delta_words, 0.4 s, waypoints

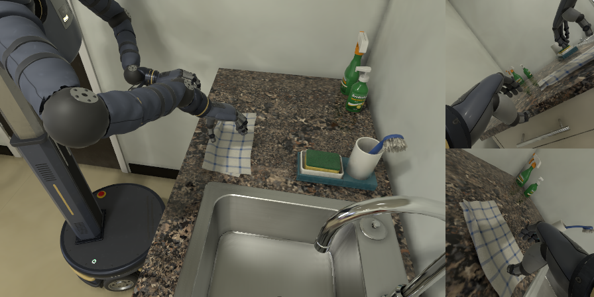R 10 597 677, 15 99 -2, 90 -13 42, 70, tips 15 4 125, 21 89 125, 4 89 125, -12 90 122, -28 91 108. L -118 629 932, 71 70 -7, -70 71 8, 48, tips 15 -15 124, 21 -78 125, 4 -79 125, -13 -79 122, -28 -81 109. Base. Camera 1589, 0 70 72, 100 0 0

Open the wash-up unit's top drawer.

R right 23 away 29 tipnear 4 ccw 16 tipleft 6t500500500m501500500r500500500l501500500 L left 4 down 68 away 38 tipnear 1 cw 2 tipright 7 open 1t500501500i500499500m500500500r501501499 B500500500
